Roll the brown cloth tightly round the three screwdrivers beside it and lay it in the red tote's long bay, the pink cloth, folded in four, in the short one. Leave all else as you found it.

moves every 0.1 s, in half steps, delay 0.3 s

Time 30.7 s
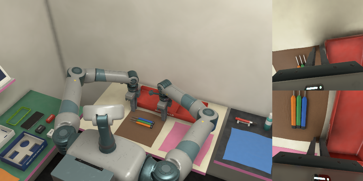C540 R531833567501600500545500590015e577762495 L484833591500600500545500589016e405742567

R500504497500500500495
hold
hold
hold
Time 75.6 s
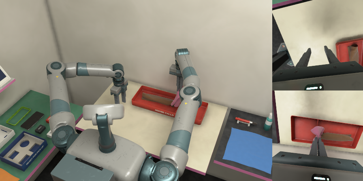C540 R557795591500600500411500545004e556734506 L464811580500600500549500587060e382728562

hold
hold
hold
hold
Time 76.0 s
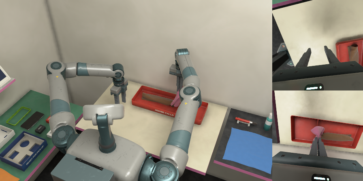C540 R557795592500600500411500545004e556734506 L464811580500600500549500587060e382728562

hold
hold
hold
R503502494
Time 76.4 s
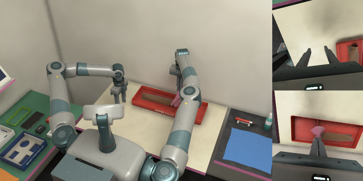C540 R557795592500600500411500545004e556734506 L464811580500600500549500587060e382728562

R517526486503500506500
R535554476507500513500
R557570466510500518500
R569572459513500524500
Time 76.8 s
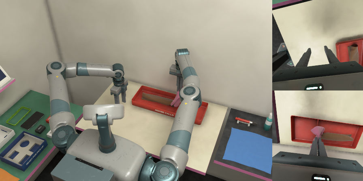C540 R557796591499600500411499545004e557734505 L464811580500600500549500587060e382728562

R574566458513502527500
R574564458513500530500
R571566461516500533500
R565570463518500535500
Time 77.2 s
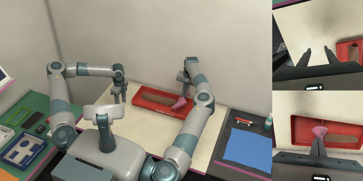C540 R567808586488599506412486545004e576741496 L464811580500600500549500587060e382728562

R554568472518502535500
R540564477517500531500
R527558484514500525500
R518552487511500520500
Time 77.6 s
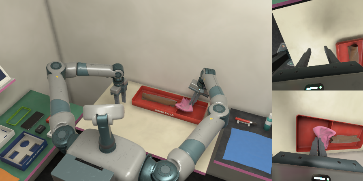C540 R578819581470594514416466543004e590752486 L464811580500600500549500587060e382728562

R511536492508502514500
R504520493504500507510
R501506496501500504508
R499500496500500500500
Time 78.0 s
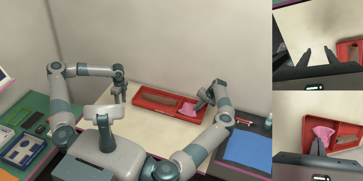C540 R582828579458588521422453541004e594761481 L464811580500600500549500587060e382728562

hold
R499498496500500497500
R507500493493500487500
R513502490486500475500
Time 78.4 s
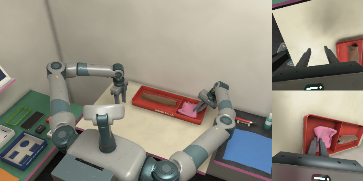C540 R582829579457588521422452540012e594762481 L464811580500600500549500587060e382728562

R517498489482500465500
R518486487482500462500
R516456490484500465500e473442530 Le504502501
R510424490487500470504
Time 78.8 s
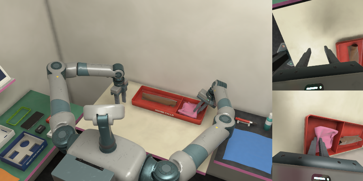C540 R584830578466593516418463543012e592759483 L464811580500600500549500587060e382728562

R500404477489500475500
R490402459490500479514
R482422425492500483500
R473446397493500487511
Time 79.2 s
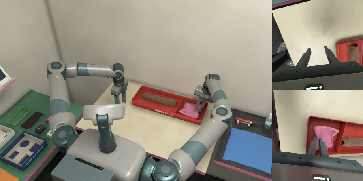C540 R586820577484598509413481545016e590749485 L464811580500600500549500587060e382728562

R469468376493500490500
R466478367493500493511e564466411
R465480366493500493500
R462480366494500494511
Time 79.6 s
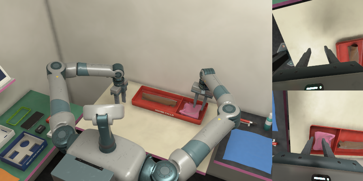C540 R583811566492600505411491546039e596741479 L464811580500600500549500587060e382728562

R462480366494500494500
R465482371494500494500
R475488407
R486492446
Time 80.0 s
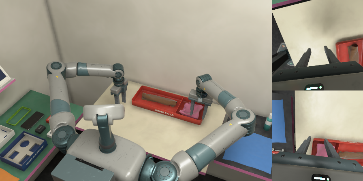C540 R577807542498600502411497546061e609734460 L464811580500600500549500587060e382728562

R493498479
hold
hold
hold
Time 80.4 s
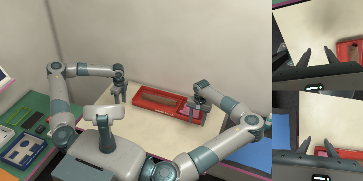C540 R574805530500600501411499546061e612732453 L464810580500600500549500587060e382728562

hold
hold
hold
hold
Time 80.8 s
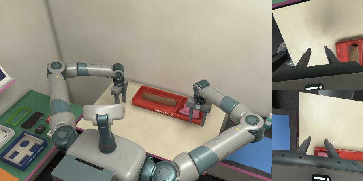C540 R574806530499600500411499546061e612733454 L464811580500600500549500587060e382728562

hold
hold
hold
hold
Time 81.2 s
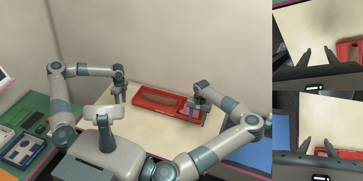C540 R574806530499600500411499546061e612733454 L464811580500600500549500587060e382728562

hold
hold
hold
hold
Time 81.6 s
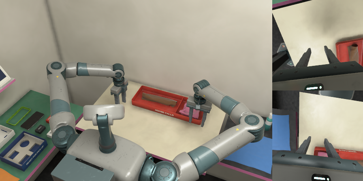C540 R574806530499600500411499546061e612733454 L464811580500600500549500587060e382728562

done
